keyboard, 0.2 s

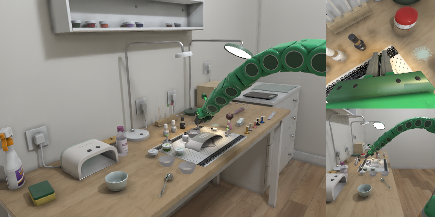R 175 463 1352, -30 68 67, 91 0 42, 10. Camera 511, -1 27 96, 100 4 0

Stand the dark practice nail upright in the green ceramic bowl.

> a2 r14 s2 x2
